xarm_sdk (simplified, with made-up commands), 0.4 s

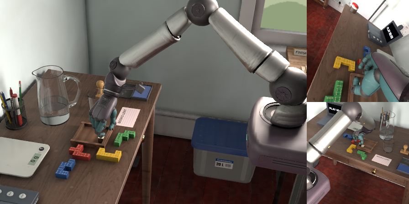R 630 41 67, 0 0 -100, 27 96 0, 15, tips 17 26 106, 17 68 107, 6 43 74, -10 40 66, -21 39 60. Camera 192 1134 977, 20 -81 -55, -97 -26 3
arm.set_servo_cartesian([630.3, 40.6, 66.7, -179.9, -0.2, 164.2])
arm.set_gripper_position(135)
arm.move_thumb(16.9, 25.6, 106.2)
arm.move_index(17.1, 68.2, 107.5)
arm.move_middle(6.1, 43.5, 74.2)
arm.move_ring(-9.7, 40.4, 66.1)
arm.move_little(-21.4, 39.3, 59.8)

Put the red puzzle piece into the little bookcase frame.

arm.set_servo_cartesian([691.2, 115.8, 43.1, -179.8, 0.1, 181.5])
arm.set_gripper_position(138)
arm.move_thumb(17.0, 25.3, 106.3)
arm.move_index(17.1, 68.4, 107.4)
arm.move_middle(6.0, 43.5, 74.6)
arm.move_ring(-10.2, 40.3, 66.0)
arm.move_little(-20.8, 39.1, 59.7)
